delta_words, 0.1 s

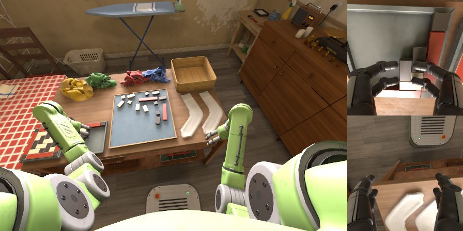R 260 670 277, 0 100 0, -100 0 -8, 126, tips 18 -74 147, 18 74 147, -18 74 147, -18 -74 147. L -537 711 320, 0 100 0, -99 0 -17, 27, tips 18 22 130, 18 -21 130, -18 -21 130, -18 21 130. Base. Camera 741, 0 84 55, 100 0 0

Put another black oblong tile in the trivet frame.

R right 0 tipaway 0 L right 0 open 3t500501501i500498500m500498500r500501500 B500500500
